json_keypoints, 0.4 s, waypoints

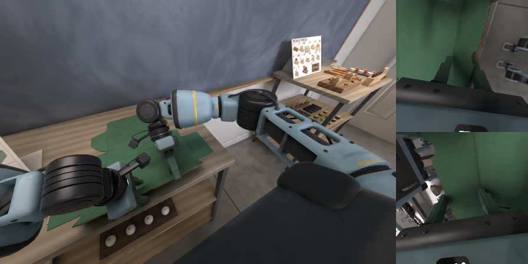R 427 -88 37, -63 0 -78, 78 0 -63, 62. L 418 21 36, 24 -27 -93, -97 1 -26, 40. Base. Camera 185 -41 431, 64 -37 -68, -50 -87 0
{"right": {"points": [502.2, -88.1, 130.4, 394.8, -88.1, 63.0, 458.5, -88.0, 11.4]}, "left": {"points": [388.8, 53.3, 147.8, 389.0, 21.2, 28.3, 447.2, 20.7, 43.7]}, "base": [0.0, 0.0, 0.000]}

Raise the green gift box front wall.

{"right": {"points": [530.2, -89.2, 105.9, 406.3, -88.9, 72.2, 460.0, -89.2, -1.7]}, "left": {"points": [406.1, 52.6, 159.6, 416.8, 20.4, 42.9, 453.8, 20.1, 52.7]}, "base": [0.0, 0.2, 0.000]}
